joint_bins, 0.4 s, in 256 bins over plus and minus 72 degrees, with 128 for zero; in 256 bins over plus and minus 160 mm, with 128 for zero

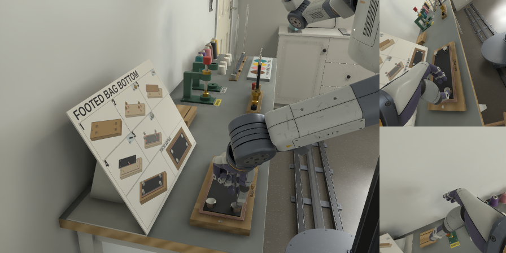R joints 39 64 4 116 -113 84 -91, 543 -362 459, 49 66 -57, 75 -65 -11, 96, tips 15 -12 123, 21 106 124, 4 106 125, -13 107 122, -28 104 102. L joints 74 68 -100 73 133 -62 -95, 501 421 57, 0 0 -100, -16 99 0, 27, tips 15 -26 124, 24 -68 126, 6 -68 125, -10 -40 66, -21 -39 59. Torso joints 781. Base. Camera 576 1036 515, 5 -90 -43, -100 -6 2

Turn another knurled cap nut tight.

128 128 128 128 128 128 128 255 128 128 128 128 128 128 128 128 128 128 128 128 128 128 128 124 127 129 125 130 130 125 70 128 128 128 128 128 128 128 128 128 128 128 128 128 128 128 128 128 128 128
